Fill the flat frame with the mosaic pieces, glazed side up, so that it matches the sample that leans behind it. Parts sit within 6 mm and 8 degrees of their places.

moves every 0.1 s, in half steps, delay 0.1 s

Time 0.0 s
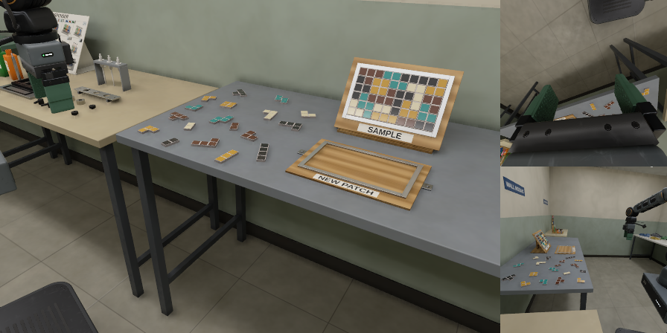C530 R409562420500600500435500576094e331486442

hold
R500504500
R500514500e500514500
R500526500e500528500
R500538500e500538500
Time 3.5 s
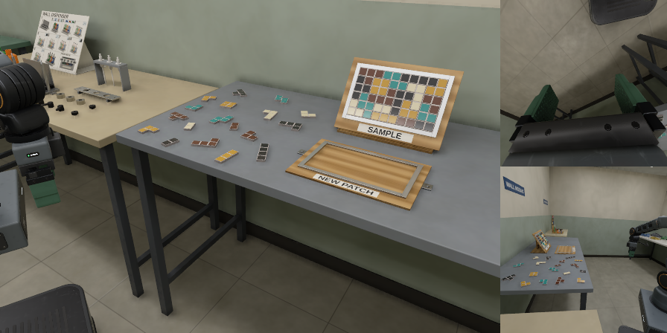C530 R403598396500600500455500590094e332522436

R500500500 B500500424
B500500423
B500500420
B500500419
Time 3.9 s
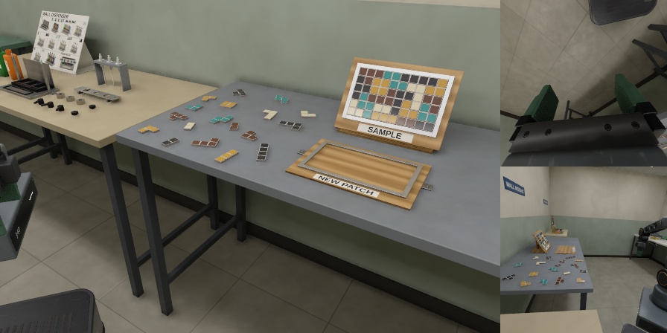C530 R393598378500600500474500597094e332522431

B500500419
B500500420
B500500422
B500500426
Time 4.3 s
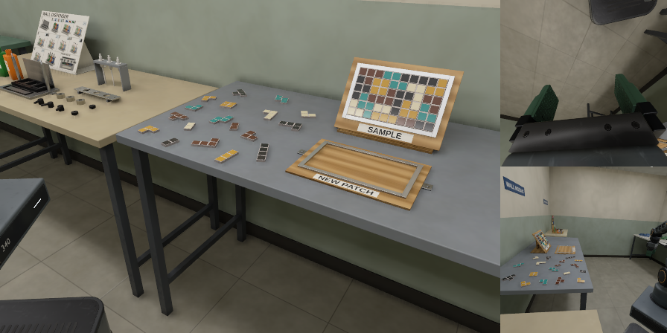C530 R376598359500600500499500600094e330522426

B500500430
B500500435
B500500443
B500500449
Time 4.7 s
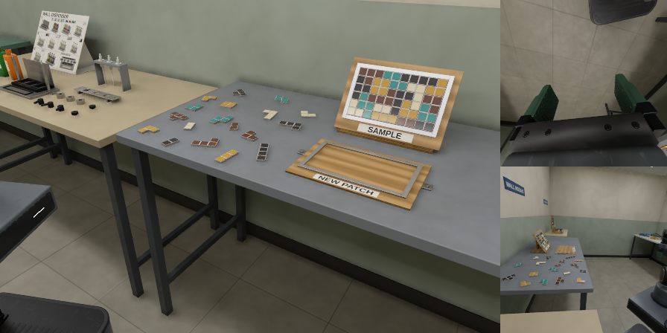C530 R356598345500600500522500598094e327522420

B500500457
B500500466
B500500474
R502500501 B500500483
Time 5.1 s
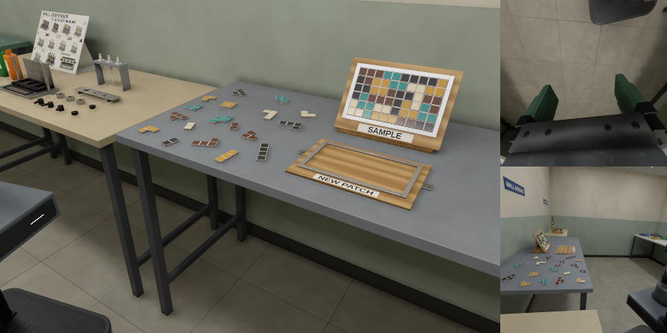C530 R344598340500600500534500594094e325522418

B500500492
B503500501
B509500509
B518500518
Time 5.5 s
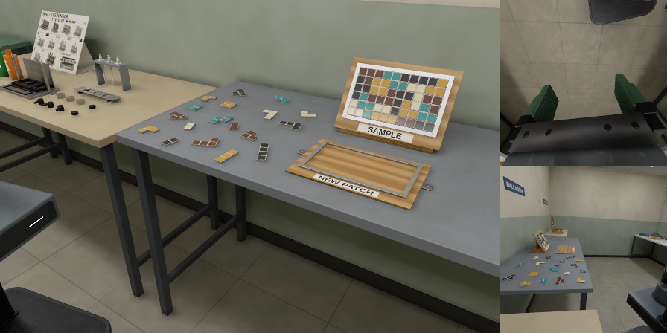C530 R344598339500600500536500593094e327522418

B526501527
R504500500 B534501534
B541502539
B548502544
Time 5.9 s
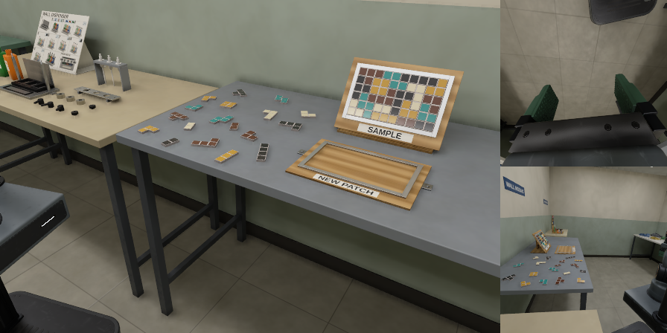C530 R364598338500600500528500596094e342522415

B554503551
B558503555
B563503559
B567504562
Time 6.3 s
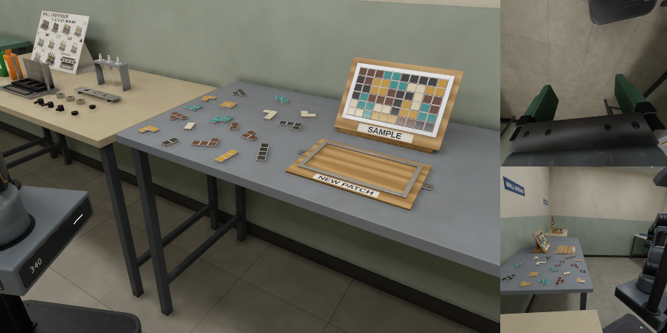C530 R402598341500600500512500599094e370522414

B568504565
R499500502 B569504564
B570504565
B569504565
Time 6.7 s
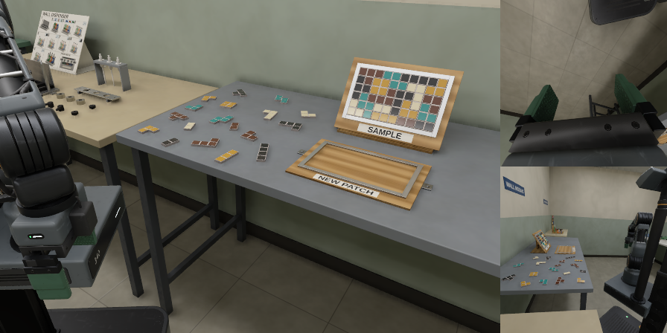C530 R448598354500600500492500600094e402522418

B567504563
B563504559
B560504556
B554503550
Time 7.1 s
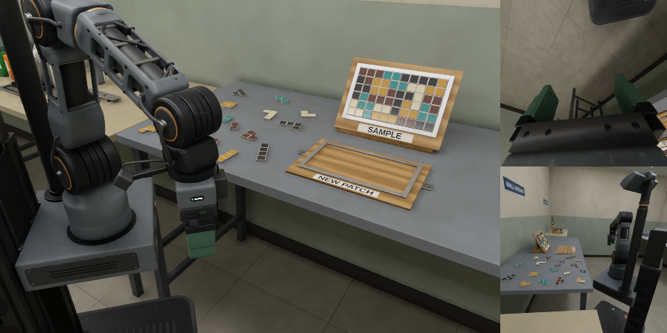C530 R485598372500600500475500597094e424522426

B548503544
B542502538
B535502531
B527501524
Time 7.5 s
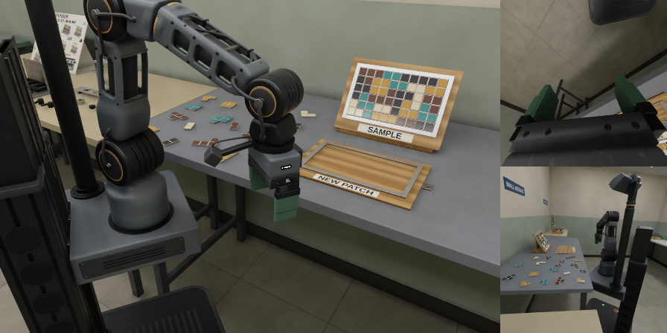C530 R515598393499600500460500592094e449522438

B518501516
R497500496 B510501508
hold
hold
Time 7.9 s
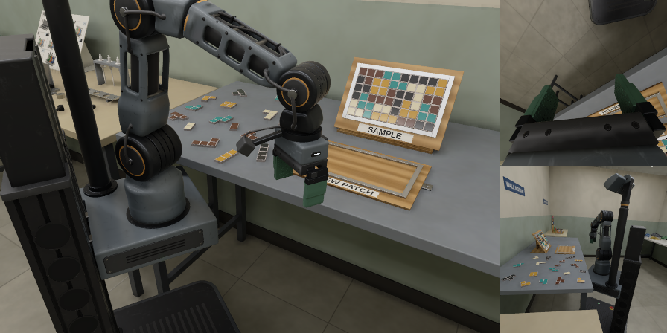C530 R523598400499600500457500590094e453522441

hold
hold
R495502518500502500460 B500500500
R488504541500504500460
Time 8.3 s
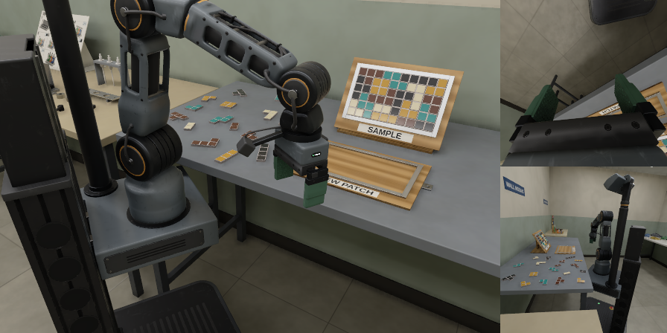C530 R523598400500600500457500590094e453522441

R477506578500506500460
R468510610500510500500
R464512626500512500500
R463512627502510501460
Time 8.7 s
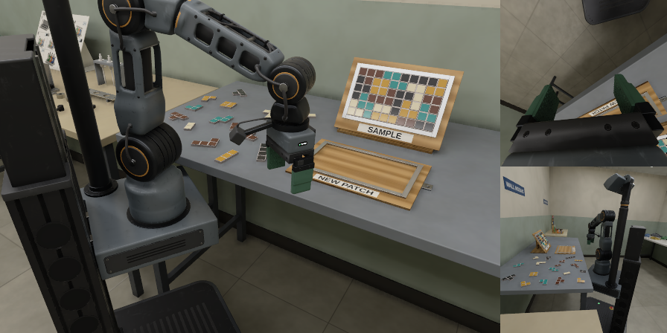C530 R518600419500600499462501593082e441522447

R463512627502510501463
R464512626502512501500
R464514626503512499500
R464512626504510500500
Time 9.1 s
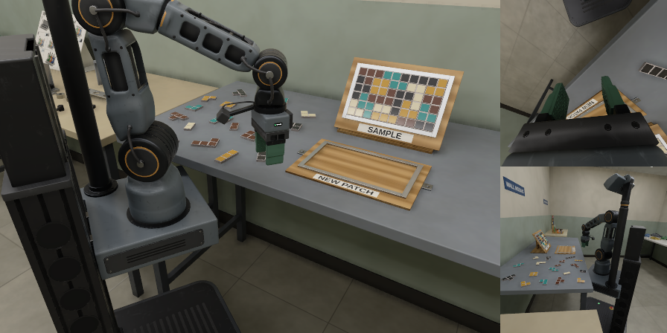C530 R511602443500600499469501595051e432522447

R464512626504510502500
R463512627502512501500
R463512627502512501500
R465512628502512501500
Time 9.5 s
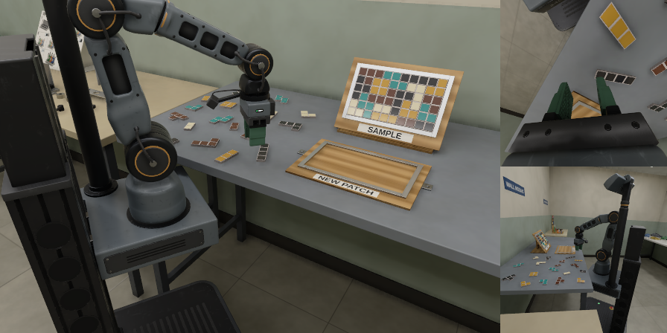C530 R502605474500600499479501598041e432522441

R465512628504512502500
R465512628504510502500
R466510627502510501500
R466510627502512501500
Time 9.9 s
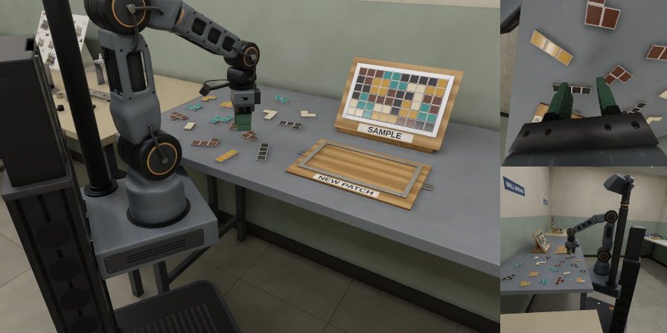C530 R495608502500600499487501599041e444522448

R462512629502512501500
R463512627502512501500
R465512628502512501500
R465512628503510499500
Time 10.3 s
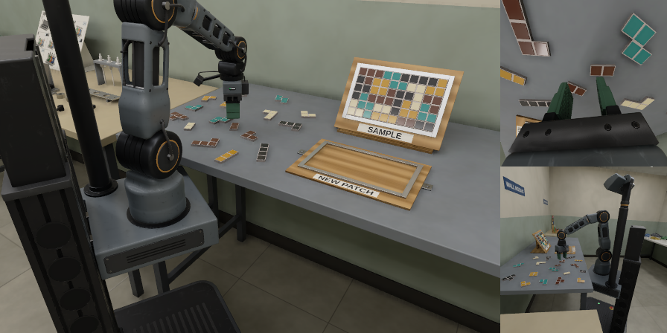C530 R487611530500600499496501600041e452524465

R464512630503510499500
R464512630504512502500
R466512627502512501500
R465512628502512501500
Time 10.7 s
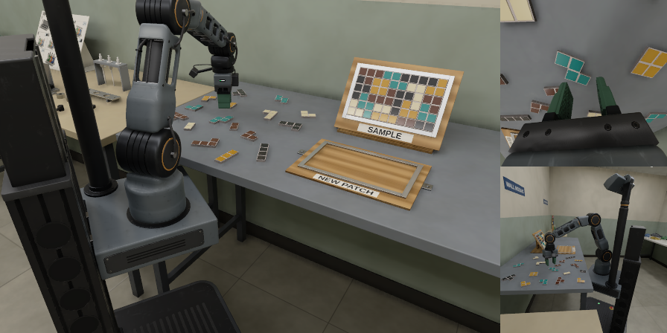C530 R479613558500600499504501600041e455533486

R465512628502510501500
R467514625502510501500
R469512617502510501500
R473510601503508499500
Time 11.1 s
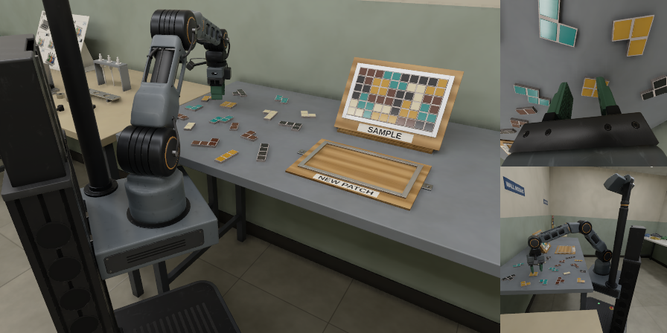C530 R473615582500600499511501599041e455545502

R479508570503506499500
R487506543502504501500
R497502519
hold
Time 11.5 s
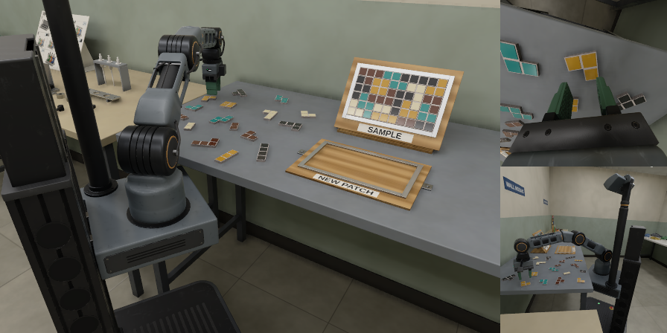C530 R468617598500600500516500599041e454561514

hold
hold
R503508506
R505516512
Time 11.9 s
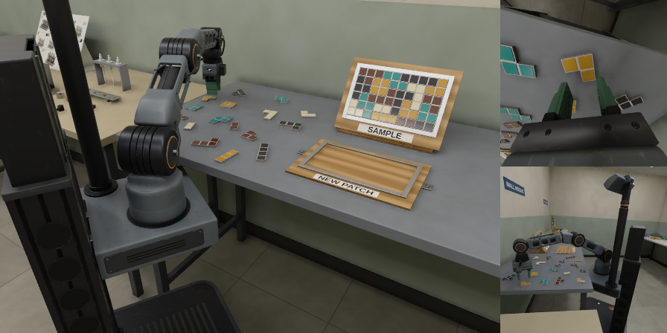C530 R468618599499600500516500599041e454563515

R505522512
R503520508
R503516504
R502514501500500500489
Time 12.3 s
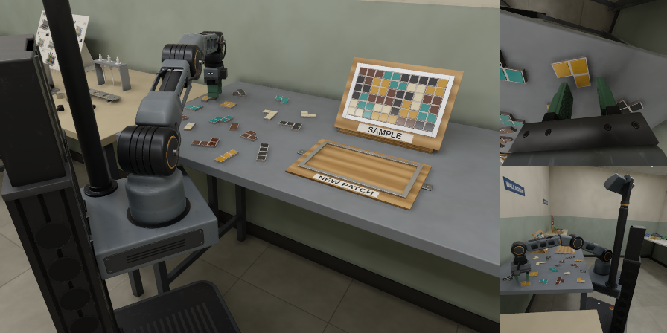C530 R469622601499600500516500599041e454567517

R500512500
R500508500
hold
hold
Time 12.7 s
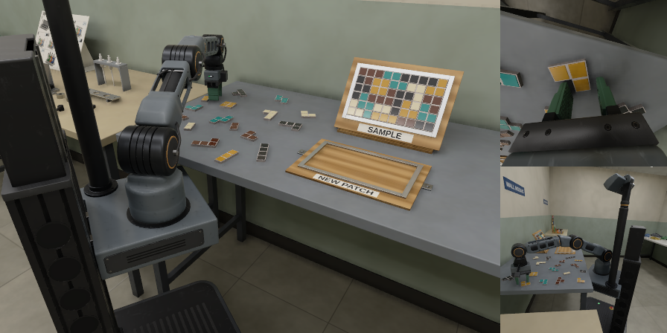C530 R469624601499600500516500599033e454568517

R500500500500500500467
hold
hold
hold
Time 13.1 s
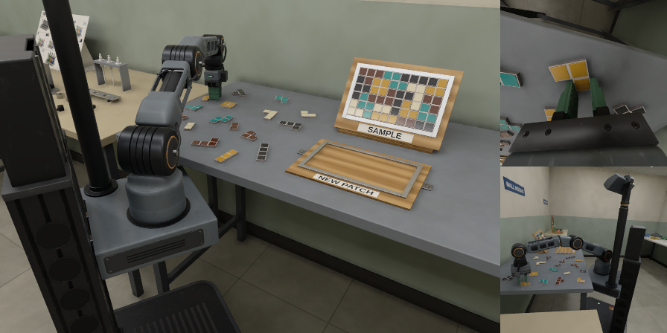C530 R469624601499600500516500599023e454568517

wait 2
R500486500
R502472496
R512464486500492500500
R527464469500482500500
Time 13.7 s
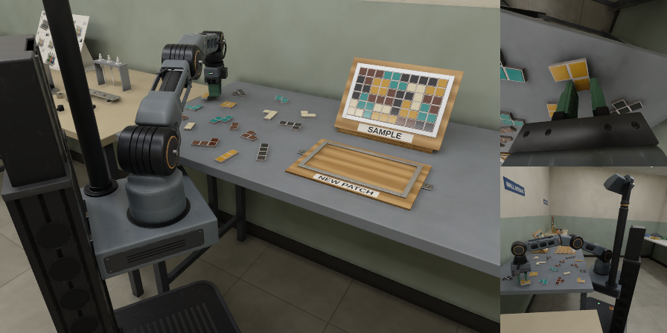C530 R469620600499600500515500599023e454567517

R555466443500468500500
R576470418500454500500
R585482405500448500500
R584494404498448499500
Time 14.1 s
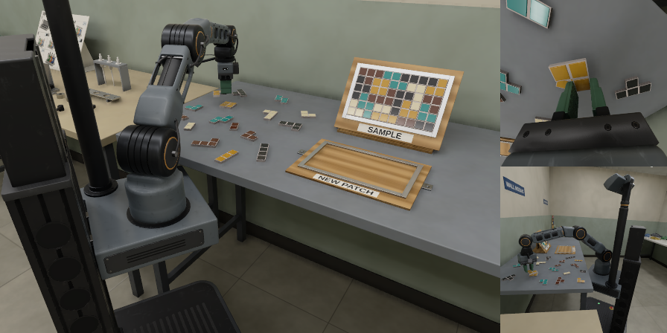C530 R485613584499600501483499598023e460548503

R585500405498448499500
R587500406500446500500
R586500407500448500500
R587500406498448499500
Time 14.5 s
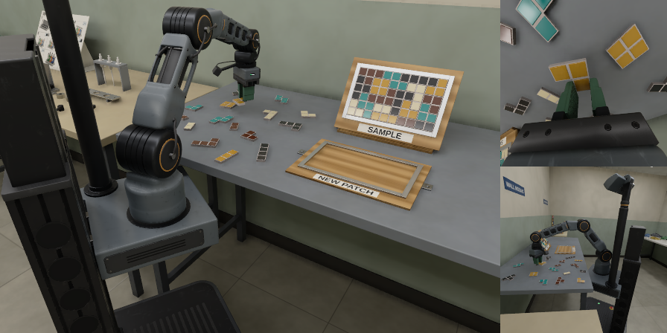C530 R503613563499600500446499584023e465539490

R587500406499446497500
R587500406499446497500
R585500405498446499500
R587500406498448499500
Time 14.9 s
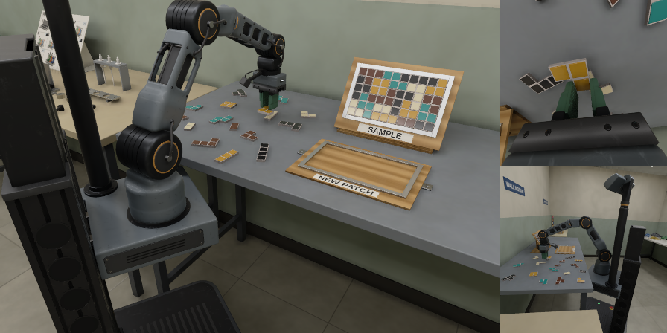C530 R522613542500600500417500555023e470535480

R587500406500446500500
R586500407500446500500
R586500407498448499500
R587500406498448499500
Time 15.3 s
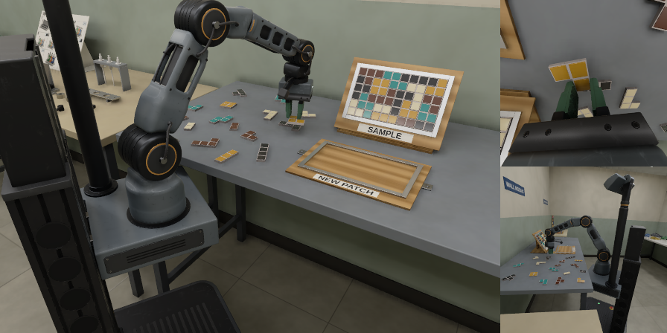C530 R539613523499600500403499522023e475534474

R586500407498448499500
R586500407499446497500
R589498406501446498500
R588498408500448500500
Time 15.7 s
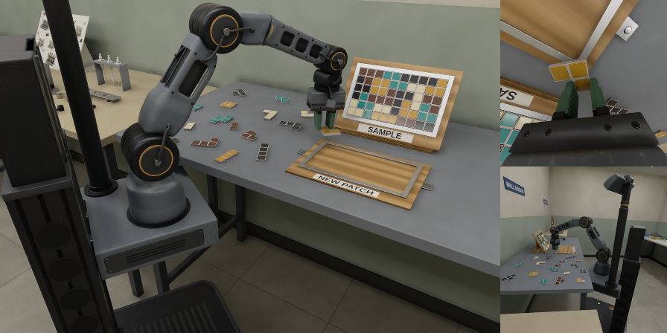C530 R560613500500600500403500478023e486537467

R587500406498446499500
R586502407499446497500
R587504406499446497500
R586510407498448499500
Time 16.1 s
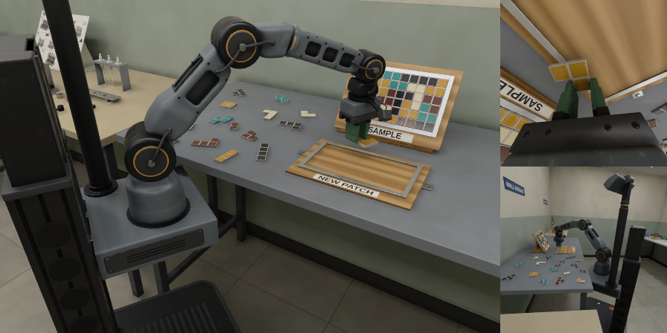C530 R576613481500600500417500445023e494542462

R577516416500454500500
R566522429500460500500
R548520451498470499500
R528516472499482497500
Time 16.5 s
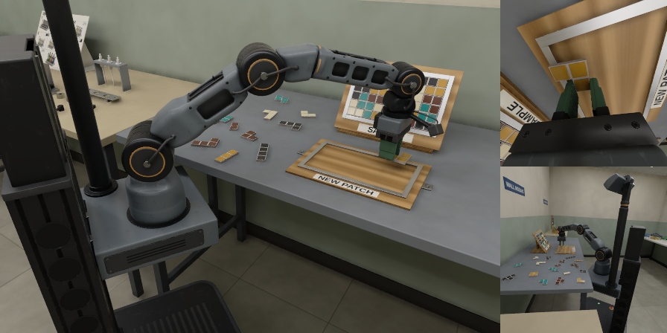C530 R593617463499600500441499419023e509558455

R513508489501492498500
hold
hold
hold
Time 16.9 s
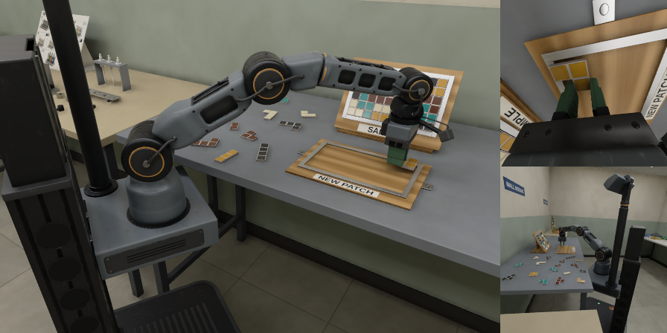C530 R594619461500600500444500417023e510560454

hold
R498500499
R497502496
R496502495
R496504495500498500500
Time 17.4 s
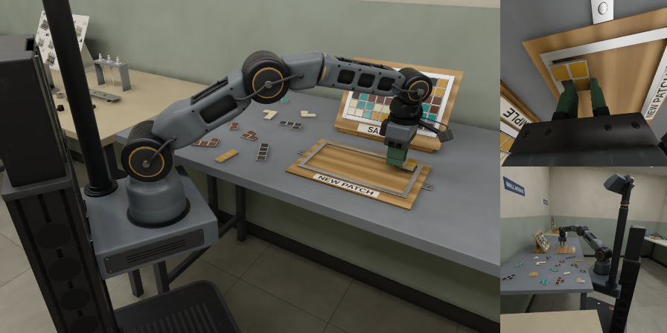C530 R594619461500600500444500417023e510559454

R496506498
R500508500
R500508500
R500510500
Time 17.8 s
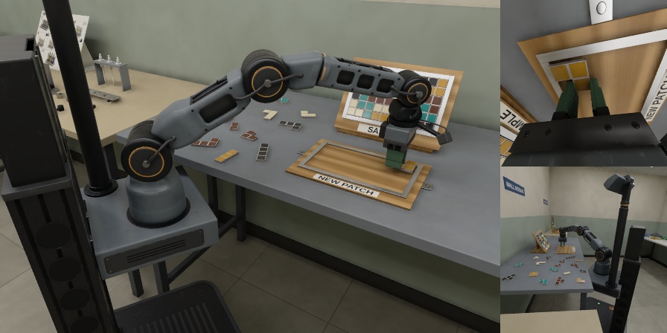C530 R593620460500600500445500417023e509559453

R500508500
R500506500
hold
hold
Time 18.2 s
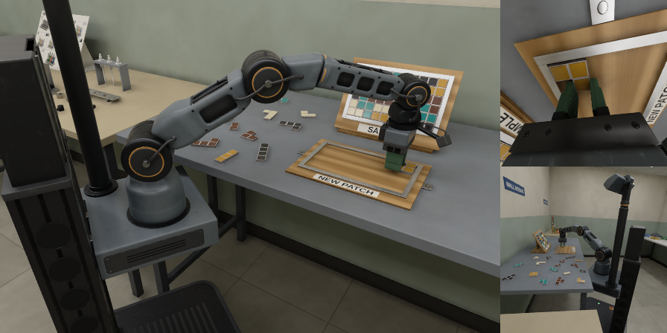C530 R593622460500600500444500417023e509559453

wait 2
R503498499500502500514
R503500499500502500506
R503500499
hold
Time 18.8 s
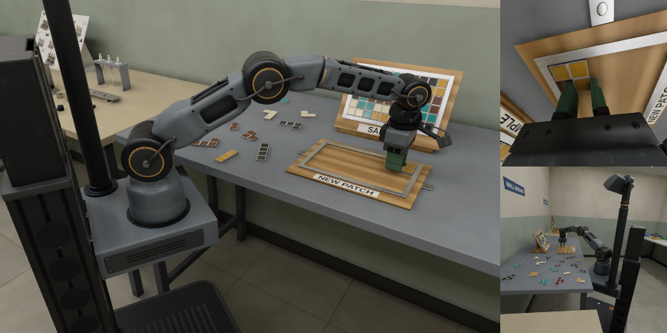C530 R594622460500600500444500417032e510559453

hold
hold
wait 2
R500486500
R497472501500500500512
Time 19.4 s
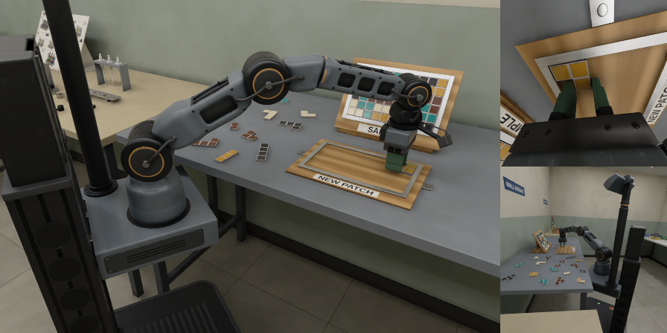C530 R594621460500600500444500417029e510559453

R481464506500506500500
R461466514500514500500
R427474528500528500500
R396486536500540500500
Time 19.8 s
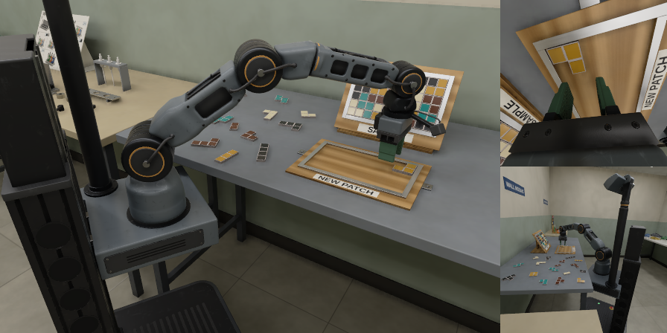C530 R588614463501600500437500422041e506553454

R381492542500546500500
R380498541502548501500
R380500541501546503500
R379500543501546503500
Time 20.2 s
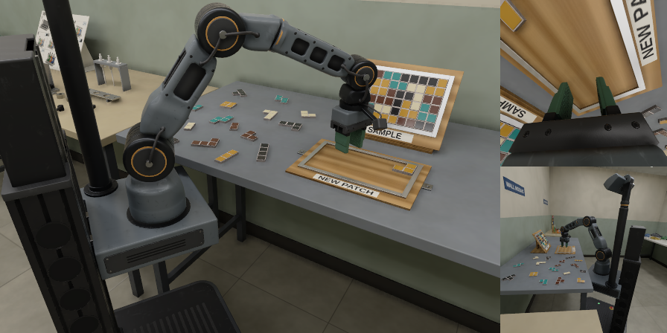C530 R559613473501600500413501451041e481532456

R380500544501548503500
R381500542501546503500
R380500541501546503500
R384502541501546503500
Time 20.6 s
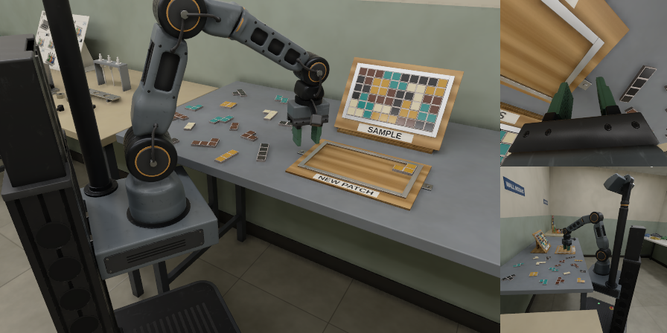C530 R533613482501600500401501485041e462524454

R394512540501542503500
R408520534499536502500
R436518523499526502500
R461514514501516503500
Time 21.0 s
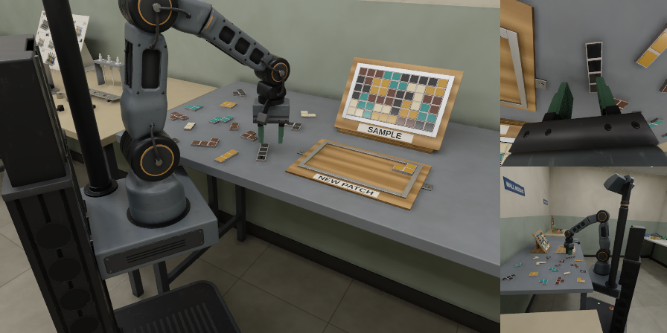C530 R513616489500600500401501512041e450522452

R485508508
hold
hold
hold
R501512498
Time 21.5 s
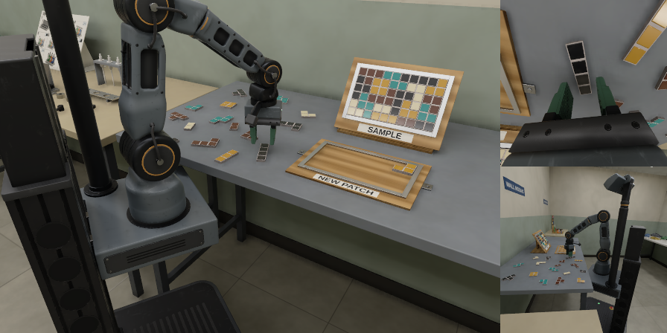C530 R511617490500600500401500515041e450522451

R501522498
R501526498
R500524500501502498489
R502516501
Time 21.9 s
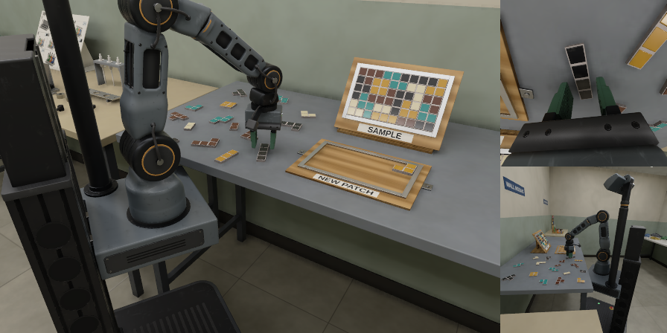C530 R511622490500600500401499515041e453522453

R500508500500500500500
R500504500
hold
hold
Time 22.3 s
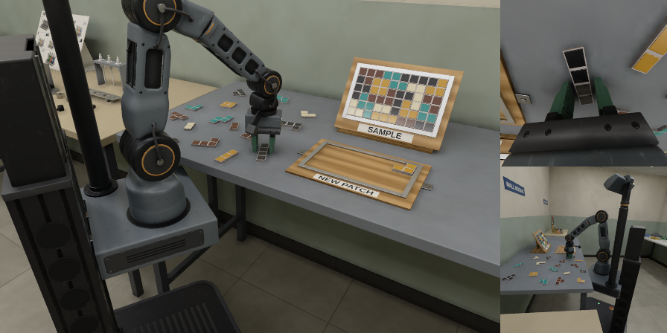C530 R511623490500600501401500515030e453522454

R500500500500500500470
hold
hold
hold
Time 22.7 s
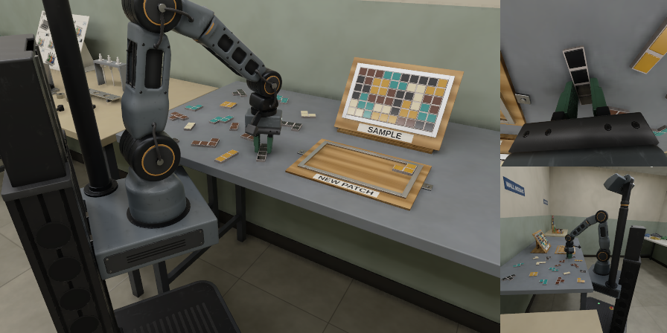C530 R511624490500600501401500515023e453522454

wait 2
R500486500
R503472499500498500500
R516464495500492500500
R536464492500486500500
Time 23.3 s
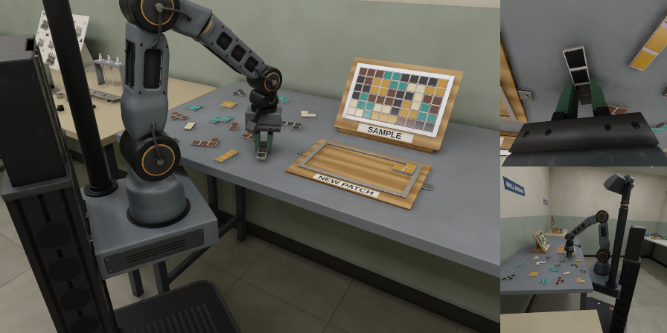C530 R512620490500600501401500514023e451522452

R569466484500472500500
R597472478498460499500
R610486474498454499500
R613496473499454497500
